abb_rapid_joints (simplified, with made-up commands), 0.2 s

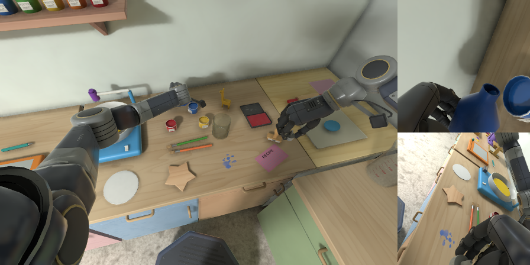R joints 51 87 -88 77 123 -83 -80, 481 -201 223, 1 0 -100, -22 97 0, 20, tips 16 28 124, 22 63 125, 4 64 126, -12 57 122, -28 60 109. L joints 22 65 -89 47 16 -51 49, 723 256 63, 15 42 -89, -98 -1 -18, 48, tips 16 -16 124, 21 -80 125, 3 -79 125, -13 -74 121, -27 -72 109. Torso joints 580. Camera 107 14 671, 58 12 -80, 20 -98 0
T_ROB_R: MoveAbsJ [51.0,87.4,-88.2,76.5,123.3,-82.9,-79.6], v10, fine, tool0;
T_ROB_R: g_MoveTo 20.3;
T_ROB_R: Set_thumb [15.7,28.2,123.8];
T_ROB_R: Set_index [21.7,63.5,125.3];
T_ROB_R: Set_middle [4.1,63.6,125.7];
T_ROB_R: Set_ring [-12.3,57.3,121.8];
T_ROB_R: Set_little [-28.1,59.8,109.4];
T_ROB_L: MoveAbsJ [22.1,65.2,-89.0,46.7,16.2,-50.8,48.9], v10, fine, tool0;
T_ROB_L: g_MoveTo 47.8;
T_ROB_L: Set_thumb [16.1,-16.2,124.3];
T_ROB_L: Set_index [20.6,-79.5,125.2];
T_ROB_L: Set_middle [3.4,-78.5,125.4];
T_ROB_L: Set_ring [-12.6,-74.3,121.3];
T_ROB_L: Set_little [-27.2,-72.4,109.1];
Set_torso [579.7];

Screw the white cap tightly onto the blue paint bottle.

T_ROB_R: MoveAbsJ [48.8,88.9,-88.9,66.9,125.4,-92.9,-92.8], v200, fine, tool0;
T_ROB_R: g_MoveTo 5.3;
T_ROB_R: Set_thumb [18.8,58.8,111.9];
T_ROB_R: Set_index [20.2,44.9,118.6];
T_ROB_R: Set_middle [4.8,51.6,120.8];
T_ROB_R: Set_ring [-12.4,57.2,121.8];
T_ROB_R: Set_little [-28.0,59.8,109.4];
T_ROB_L: MoveAbsJ [22.3,65.8,-88.9,47.7,16.5,-52.1,48.3], v20, fine, tool0;
T_ROB_L: g_MoveTo 33.0;
T_ROB_L: Set_thumb [18.0,-51.8,113.4];
T_ROB_L: Set_index [20.2,-58.9,121.2];
T_ROB_L: Set_middle [3.8,-65.5,122.3];
T_ROB_L: Set_ring [-12.3,-71.1,120.6];
T_ROB_L: Set_little [-27.2,-72.3,109.1];
Set_torso [573.8];
